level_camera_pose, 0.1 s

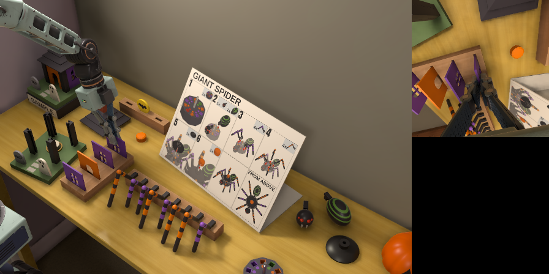R -268 1041 1119, 23 96 -18, 62 0 78, 3. Base. Camera 1131, 0 68 73, 100 0 0
R433760530523596482562500578003 B500500500

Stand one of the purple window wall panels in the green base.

R433759530523596482562500578000
